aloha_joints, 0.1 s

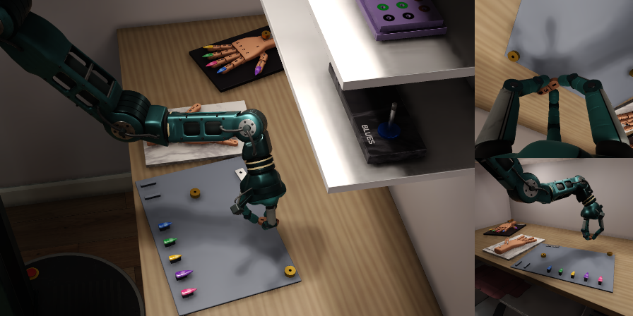R joints 17 36 63 -34 -78 -118, 572 -212 106, 3 0 -100, -21 98 0, 19, tips 0 -17 152, 15 8 152, -16 9 152. Torso joints 731. Base. Camera 336 -1238 1389, 12 69 -72, 99 -16 0
[0.298, 0.627, 1.102, -0.599, -1.365, -2.054, 0.13, 0.000, -0.017, 0.152, 0.015, 0.008, 0.152, -0.016, 0.009, 0.152, 0.731, 0.000, 0.000, 0.000]

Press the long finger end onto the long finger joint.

[0.228, 0.672, 1.020, -0.672, -1.513, -1.817, 0.03, 0.000, -0.012, 0.149, 0.010, 0.006, 0.150, -0.009, 0.003, 0.149, 0.731, 0.000, 0.000, 0.000]
